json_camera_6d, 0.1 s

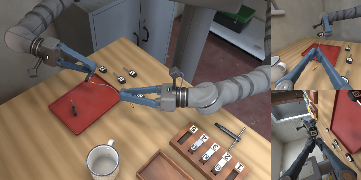R -145 -73 765, 93 36 6, -25 51 82, 6. L -36 15 732, -98 -4 17, 17 -51 85, 0. Camera 1586, 3 -62 -78
{"right": {"position": [-0.145, -0.073, 0.765], "rotation": [-0.270, 0.781, -0.563, -0.252, 0.507, 0.824], "gripper": 0.006}, "left": {"position": [-0.036, 0.015, 0.732], "rotation": [-0.055, -0.861, -0.506, 0.168, -0.507, 0.845], "gripper": 0.000}}

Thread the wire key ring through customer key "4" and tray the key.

{"right": {"position": [-0.144, -0.073, 0.765], "rotation": [-0.267, 0.782, -0.564, -0.252, 0.508, 0.824], "gripper": 0.000}, "left": {"position": [-0.038, 0.014, 0.732], "rotation": [-0.055, -0.861, -0.506, 0.167, -0.508, 0.845], "gripper": 0.000}}
